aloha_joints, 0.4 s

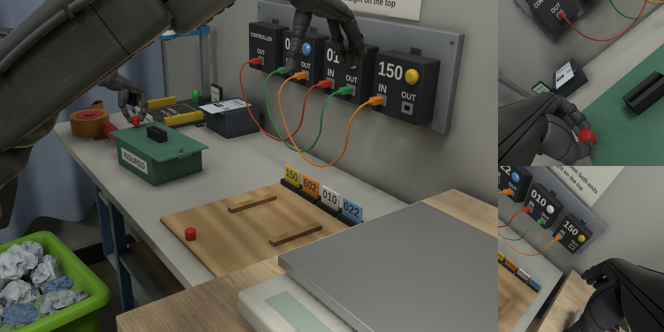R joints 138 42 -118 102 94 -68 58, 543 -167 345, 0 0 -100, 100 0 0, 81, tips 13 -10 103, 18 89 104, 3 90 105, -11 90 102, -24 88 86. L joints 110 94 -119 114 64 -48 39, 463 442 103, 3 -4 -100, -99 -15 -3, 13, tips 12 -27 104, 20 -53 105, 5 -52 105, -9 -36 47, -18 -35 43. Torso joints 691. Base. Camera 75 -754 512, 47 79 -40, 86 -52 -1
[1.924, 1.648, -2.079, 1.984, 1.120, -0.846, 0.676, 0.16, 0.012, -0.027, 0.104, 0.020, -0.053, 0.105, 0.005, -0.052, 0.105, -0.009, -0.036, 0.047, -0.018, -0.035, 0.043, 2.409, 0.726, -2.058, 1.782, 1.643, -1.193, 1.008, 1.00, 0.013, -0.010, 0.103, 0.018, 0.089, 0.104, 0.003, 0.090, 0.105, -0.011, 0.090, 0.102, -0.024, 0.088, 0.086, 0.691, 0.000, 0.000, 0.000]

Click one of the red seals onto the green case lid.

[1.906, 1.647, -2.093, 1.981, 1.094, -0.810, 0.697, 0.00, 0.014, -0.040, 0.100, 0.019, -0.045, 0.103, 0.005, -0.046, 0.102, -0.009, -0.036, 0.046, -0.018, -0.035, 0.043, 2.409, 0.726, -2.058, 1.781, 1.643, -1.193, 1.007, 1.00, 0.013, -0.010, 0.103, 0.018, 0.089, 0.104, 0.003, 0.090, 0.105, -0.011, 0.090, 0.102, -0.024, 0.088, 0.086, 0.691, 0.000, 0.000, 0.000]
